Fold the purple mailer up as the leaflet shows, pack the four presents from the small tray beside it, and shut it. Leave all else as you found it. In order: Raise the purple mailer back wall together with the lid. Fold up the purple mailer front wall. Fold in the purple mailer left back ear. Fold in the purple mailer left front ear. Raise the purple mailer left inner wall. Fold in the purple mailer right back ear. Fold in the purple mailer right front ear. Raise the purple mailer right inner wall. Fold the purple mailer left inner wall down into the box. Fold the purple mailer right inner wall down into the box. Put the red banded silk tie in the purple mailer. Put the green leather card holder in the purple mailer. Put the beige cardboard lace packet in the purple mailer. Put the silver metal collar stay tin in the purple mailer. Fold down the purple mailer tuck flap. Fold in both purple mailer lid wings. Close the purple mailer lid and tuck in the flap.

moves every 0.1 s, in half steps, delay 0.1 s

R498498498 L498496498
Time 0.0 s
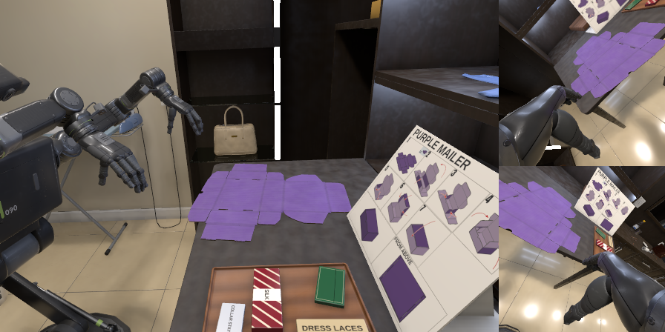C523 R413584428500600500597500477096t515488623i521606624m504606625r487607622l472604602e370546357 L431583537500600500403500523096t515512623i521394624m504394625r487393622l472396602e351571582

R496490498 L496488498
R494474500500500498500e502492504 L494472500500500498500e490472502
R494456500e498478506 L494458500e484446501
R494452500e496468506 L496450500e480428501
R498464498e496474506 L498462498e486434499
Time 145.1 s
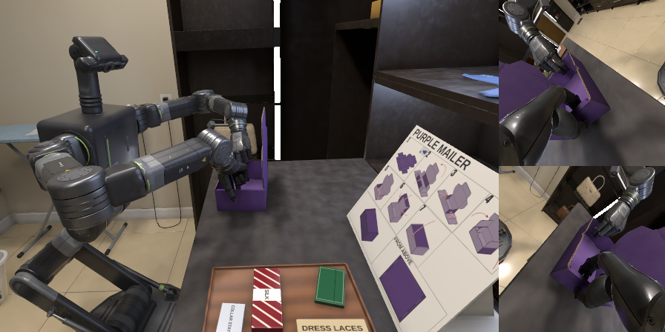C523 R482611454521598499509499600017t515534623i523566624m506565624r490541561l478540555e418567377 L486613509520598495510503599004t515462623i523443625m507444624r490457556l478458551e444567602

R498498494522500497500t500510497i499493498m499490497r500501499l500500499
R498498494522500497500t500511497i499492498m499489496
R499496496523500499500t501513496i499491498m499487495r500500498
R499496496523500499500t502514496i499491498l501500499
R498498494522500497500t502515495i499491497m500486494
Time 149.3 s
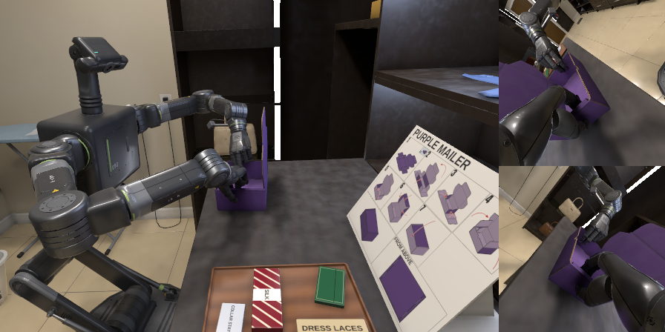C523 R482611453523594527509470595009t514539622i523562624m506563625r490543556l478542551e410578372 L486613509520598495510503599004t515462624i523443625m507443624r490457556l478458551e444568602

R499502509475500502500m499486493 Lt502484494i499507497m499509496
R497506509472500503500i499491496
R497506509472500503500
R499510509472500503500
R498510507478500503500
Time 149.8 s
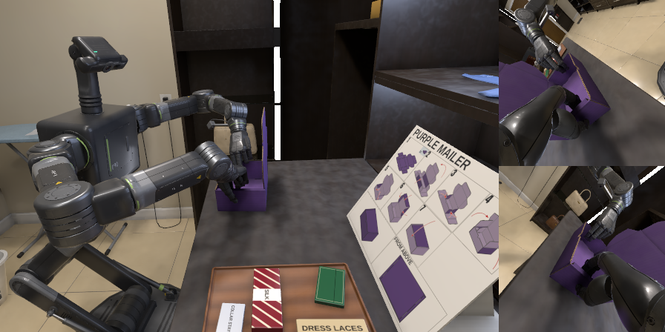C523 R482612453523597512510486598005t514540622i523559623m506560623r490543556l478542551e413572374 L486613509520598495510503599004t515462624i523443624m507443624r490457556l478458551e444567602

Ri499494498m500490495
hold
hold
R497516503t504518492i500495499m500493497
R497520503t503514495i500497500m500495498
R497524503t503511496i500499500
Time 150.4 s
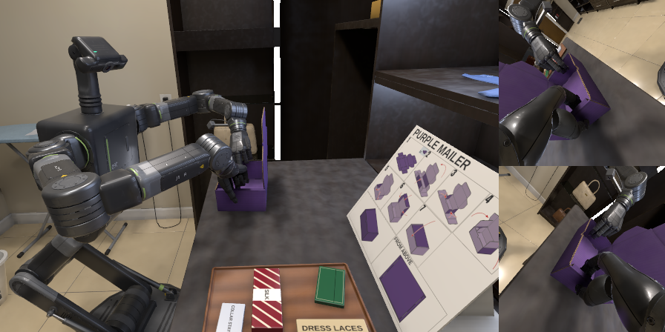C523 R482612454522598503510495599005t514539622i523559623m506559622r490543556l478542551e416570376 L486613509520598495510503599004t515462624i523443624m507444624r490457556l478458551e444567602

R497530503499498503500t503509497i499500500m499497499
R497528503t503508498
R496526501t502507498i500501500m500498500
R496526501m500500501
R496526501
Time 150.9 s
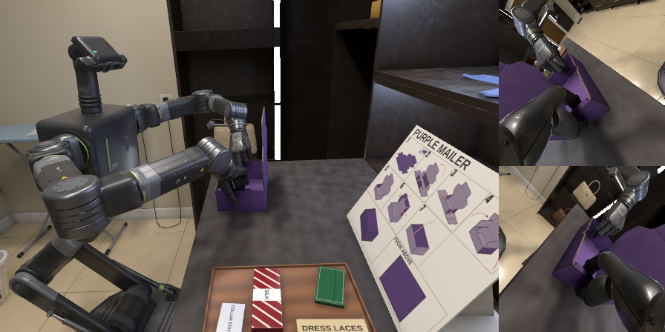C523 R483614454523597504509494599007t515537623i522559623m506559622r490544555l478542551e416571376 L486613509520598495509503599004t515462624i523443624m507444624r490457556l478458551e444567602

hold
Rt501507498
hold
R496524501
R496520501497500505500t501507498i500501501
R496512501496500506500
R496506501e506490504
R496502501t501509498i500498500m500498500
R496500501497500503500
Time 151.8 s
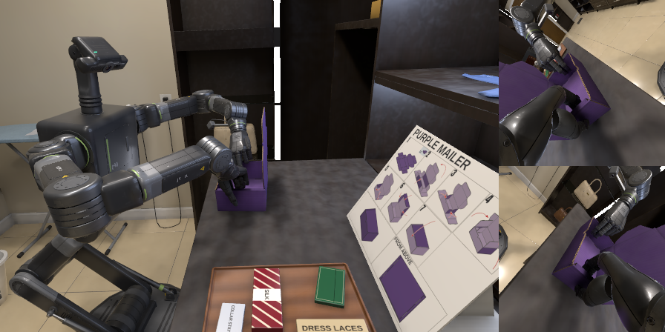C523 R482614454522598502509496599008t515537623i523561624m506560624r490543555l478542551e416570376 L486613509520598495510503599004t515462624i523443624m507444624r490457556l478458551e444568602

Ri500498499m500497499
Rt502509497i500497499m500496498
R497502503m500495498
hold
R497500503502500499500t503517494i499494498m500492497r500500501l500499501
R496498501506500500500t504526488i498490496m500488494
R497498499508500499500t504527487
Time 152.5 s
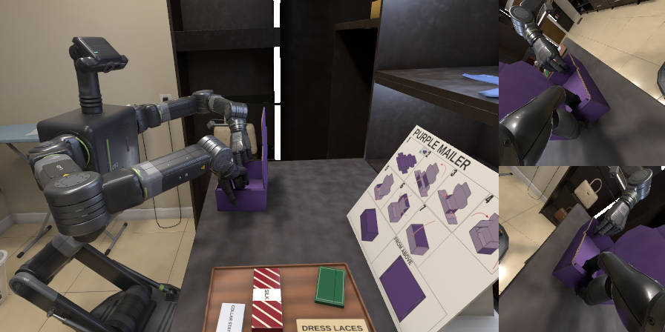C523 R482613454522598502509496599006t515538623i523559624m506559624r490543556l478542551e416569376 L486613509520598495510503599004t515463624i523443624m507444624r490457556l478458551e444568602

R497496499508500499500t504527487i499491497m499488495l501500500
R498496501
Rm498488494r500500499
R499498503496500501500
R499498503494500502500
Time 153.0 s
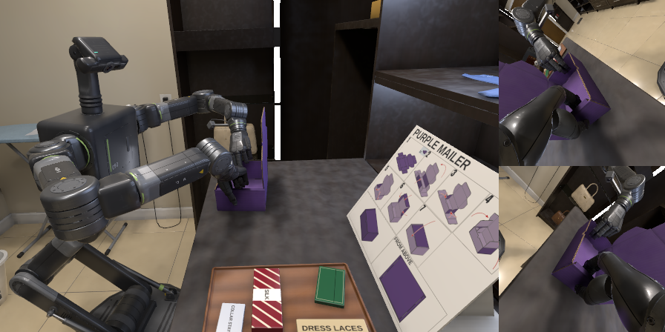C523 R482613454522597506509492599004t515539623i523558624m506558624r490544556l478541552e415571375 L486613509520598495510503599004t515463624i523444624m507444624r490457556l478458551e444568602

R499498503494500500500
R499498503
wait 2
R498498501
R499498498
R499498496
hold
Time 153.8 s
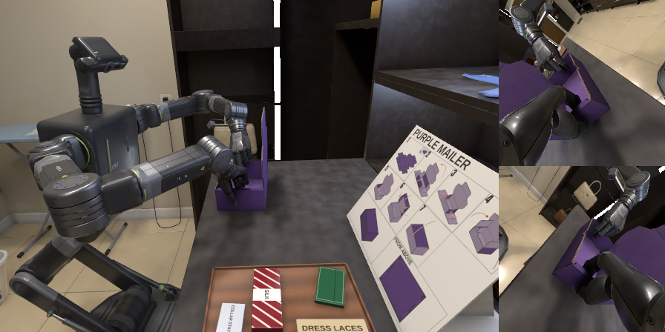C523 R482613454521598503508495600004t515539623i523558624m505558624r490544556l478541551e416570376 L486613509520598495510503599004t515463624i523444624m507444624r490457556l478458551e444568602

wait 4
R499498496
hold
hold
Rm500487493l500501499
hold
hold
R497502499 L498504501
R497508499 L498510501
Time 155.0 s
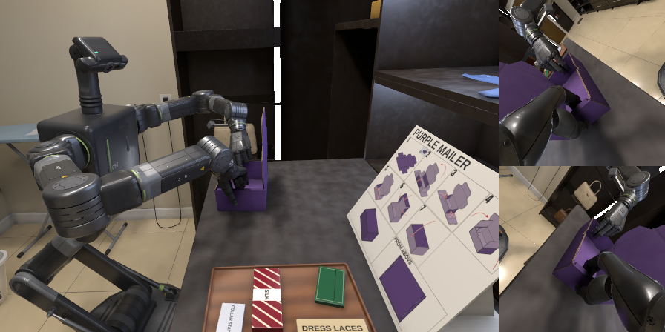C523 R482613453521598503508495600004t515540623i523558624m505558624r490544556l478542551e416570376 L486613508520598495510503599004t515462624i523443624m507443624r490457556l478458551e444568602

R497512499 L498514501
R497516499 L498518501
R497520499 L498522501
R497524499 L499524503
R499524498 L499524503t502482493i499506498m499507497
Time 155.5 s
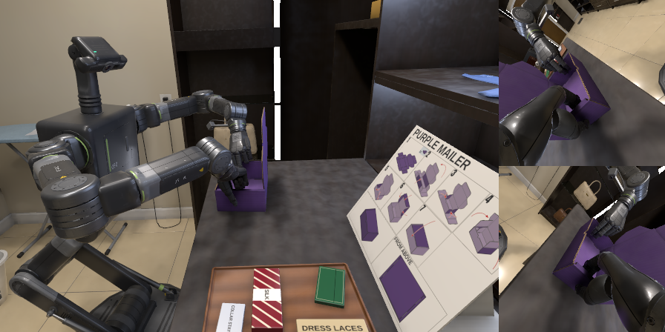C523 R482614453523597503509495599004t515540623i523558624m505558624r490544556l478542550e416571376 L486614508521598494510504599004t515463624i523444624m507444624r490456556l478458551e444568602

Ri498490496m500488495
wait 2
L498520501t501486495i499504499m499505498
L498516501t501489496i499503499m499504499
L499512498t501490497i500502499m500503499
L499510498t501491497
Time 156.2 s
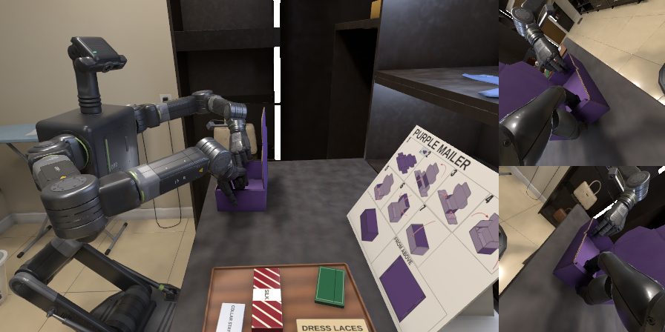C523 R482614453523597503509494599004t515540623i522558624m505558624r490544556l478542550e416571376 L486614508521598494510504599005t515463623i523443624m506443624r490456556l478458551e444568602

Lt501492498i500501500m500503499
L499510498t501493498m500502499
hold
Lm500502500
L499512498t501493498
R497524499 L499516498i500501500
L499520498t502494498r500501501
L500524500m500501499
Ll501501501
Lt501493498
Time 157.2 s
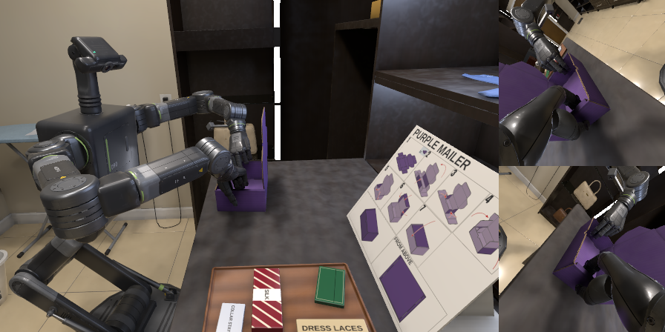C523 R482614453523597503509495599004t514540623i522558624m505558624r490544556l478542550e415571375 L486614508522597494510504599006t515465624i523443625m506444624r490457555l478458551e444568602

hold
hold
Lr500501502
hold
hold
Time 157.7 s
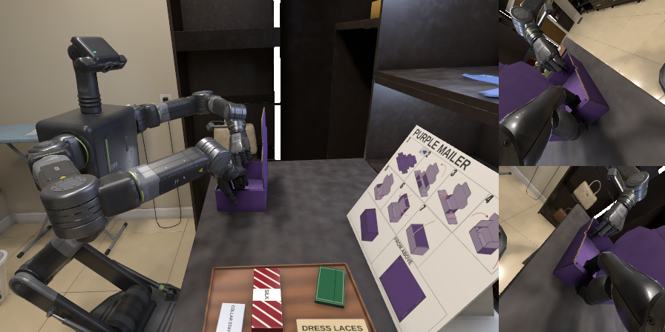C523 R482614453523597503509494599004t514540623i522558624m505558624r490544556l478542550e415571375 L486614508522597494510504599006t515465624i523443625m506443624r490457555l478459552e444568602

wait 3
Rt502514495i500495498m500494497 Lt500496499r500500501
Rt500501500i500499500m500499500 Lt499500500m500501500
Rt500499500i500501500m500501500 Lt500501500i500499500m500499500
Rt500499500i500502500m500502500 Lt500502500i500498500m500498500r500500501
Rt500499499i500503500m500502500r500500501 Lt500502500i500497500m500497500
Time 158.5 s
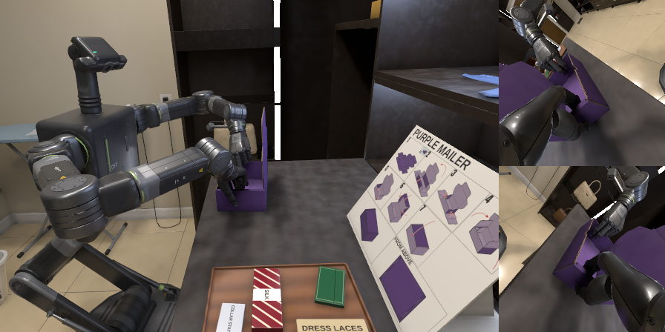C523 R482614453523597503509494599007t514537624i522559624m505559625r490544555l478542550e415571375 L486614508522597494510504599008t515466624i523443625m506443624r490456555l478459552e444569602

Rt500498499i500503500m500503500r500500501 Lt500502500i500496500m500496500
Rt501489500i500509501m500509500r500500504l500499501 Lt500508500i500490501m500490501r500502505l500501502
R499522496t501480501i501515501m500514501r500497507l501498505 Lt501513500i500485501m500485501r500504507l501503503
Rt501484501m501511501r500495509l500498504 Lr500502509l500501505
Rt500492501i501506501r499498509l501498506 Lt500507500r500502509
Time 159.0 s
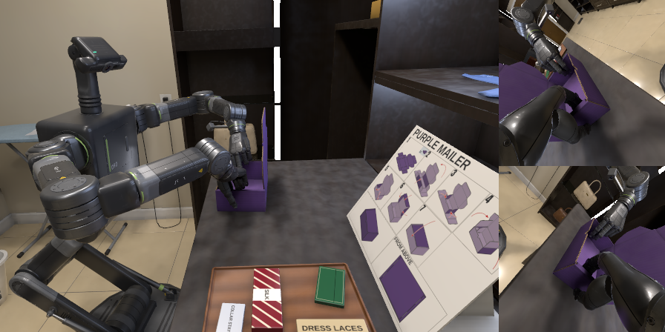C523 R482614453524597503509494599027t515527623i523569625m505569625r490543556l478541552e415571375 L486614508522597494510504599027t515474624i523432626m506433625r490458556l478460553e444569602

Ri500501500m501502500r499499508 Lm500497500r499500514l501500503
R500524500498500507500i500499500r499499509l500500503 Lr499500514l501501503
Rr500500509l500500502 Lr499499513
Rr500500510 L502524499r500498512
Rr500502510l501500501 Ll500499501
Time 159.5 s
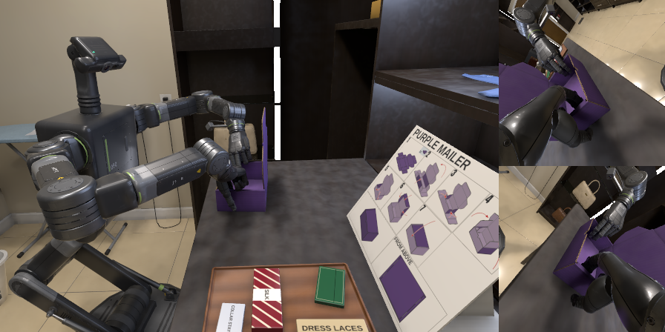C523 R482614453524597504510494599041t515519624i523575625m506575625r490538563l478539558e415571375 L486614508523597493509505599041t515481624i523426626m506425625r490461564l479462559e444569603

Rr500503509l501500501 Lr500497511
Rr500504509
Rr499504509 Lr499496510
R501524504r499505509 L501522497e504494494
R500518506r499505509 L501516497r499496509e504494494
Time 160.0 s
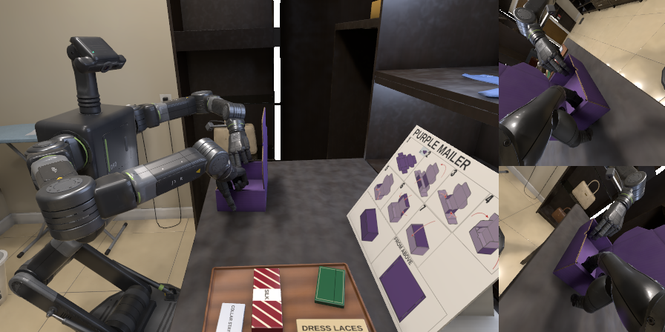C523 R482613453524597504510493599041t515519624i523575625m506575625r490538566l479539559e415571375 L486614508523597493509505599041t515481624i523426626m506425625r490461566l478461560e444569603

R501514508 L503512497r500496509
R499510511496498506500r499504507 L503508497504500505500r500496508
R499504509496498506500 L501502497
R497500509496496506500 L501498497
R497490509 L502488499r500499504
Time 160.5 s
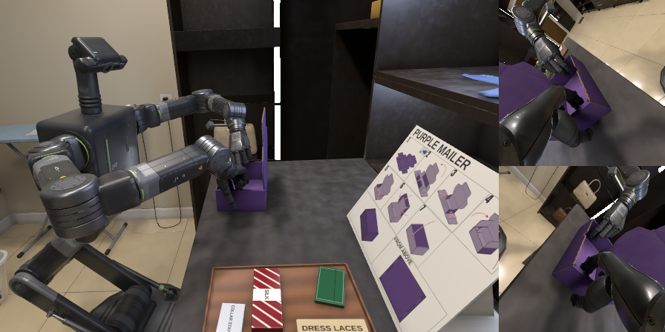C523 R482613454523597503509495599041t515519624i523575625m506575625r489542570l479539559e415570375 L486613508522597494509504600041t515481624i523426626m506425625r490458570l478461560e444567603

R497474505r500501502e506480506 L500472500
R497460503r501499499 L498458501r500501500
R496452501r501498496 L496452499r500503496
R496450501r501497495 L496452499500498500500r500503495
R498454501 L498452501r500502495
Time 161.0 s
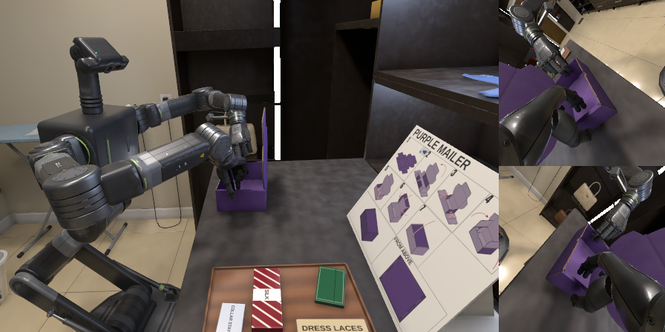C523 R482605455521598502508496600041t515519624i523575625m506575625r490542571l479539559e417566377 L486605508521598495509503600041t515481624i523426626m506425625r490460571l479461560e444564602

R498466501r500500498 L500464500r500500498
R498482501r500500498 L500480500r500500498
Rr500500498 Le498492501
Lr500500499
Lr500499499
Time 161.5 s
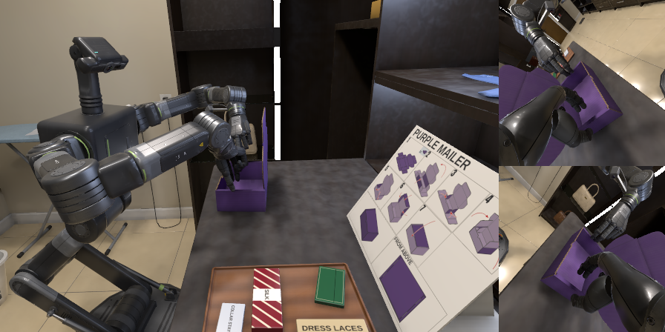C523 R482599455521598502508496600041t515519624i523575625m506575625r490541567l479539559e417563377 L486599508520598495508504600041t515481624i523426626m506425625r490461567l478461560e444561601

R498500501
hold
hold
R499500503
hold
hold
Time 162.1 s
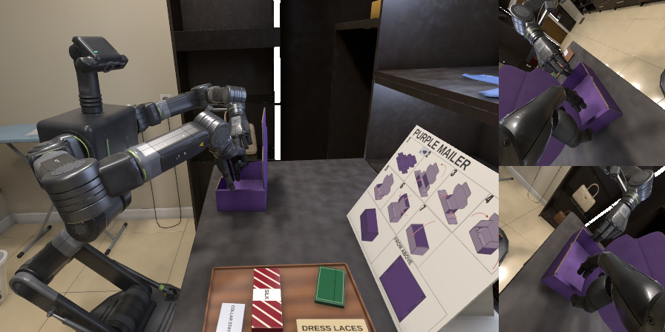C523 R482599455521598502508496600041t515519624i523575625m506575625r490541567l479539559e417563377 L486599508520598495508503600041t515481624i523426626m506425625r490460566l478461560e444561601

hold
R496480480501508504500 L497478524499492504500
R494462462502516508500 L498460547497484511500
R491460454503522510500 L497460560495476516500
R491476459504526511500 L493476557494472519500
R491488459506528513500 L495486556494468521500
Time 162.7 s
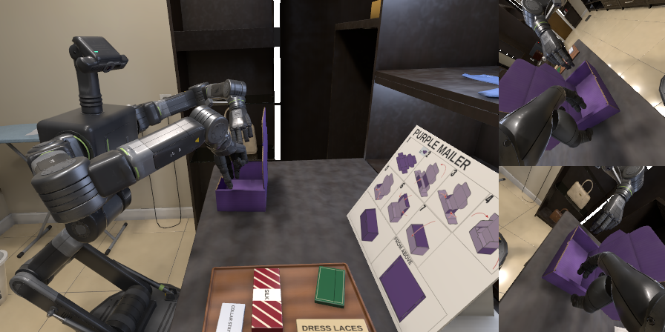C523 R481594449517599501517496598041t515519624i523575625m506575625r490541567l479539559e414562375 L486593515514599495498506600041t515481624i523426626m506425625r490460566l478461560e440560606

R493492460507530515500e474492483 L497488554494470521500
R493492460507530515500 L497490554494470521500
R491490461504528513500 L495490554494470521500e466500530
R489490461504528513500 L495490554496468520500e466498530
R491492461504528513500 L495488554495468518500e466502526
